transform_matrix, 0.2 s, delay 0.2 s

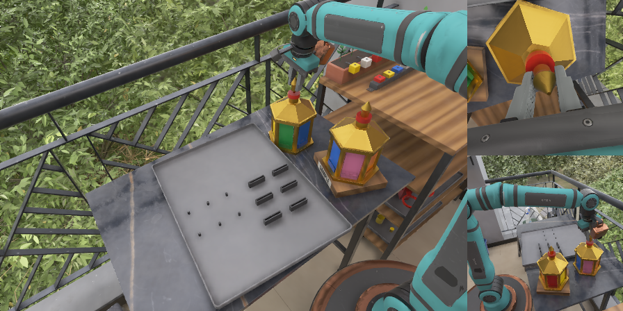R 699 -2 958, 18 -1 -98, 97 16 17, 25. Camera 5 480 1479, 67 -24 -71, -40 -91 -8
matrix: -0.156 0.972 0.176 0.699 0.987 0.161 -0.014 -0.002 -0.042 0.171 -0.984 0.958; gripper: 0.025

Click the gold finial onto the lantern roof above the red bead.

matrix: -0.156 0.972 0.176 0.699 0.987 0.161 -0.015 -0.002 -0.043 0.171 -0.984 0.933; gripper: 0.000
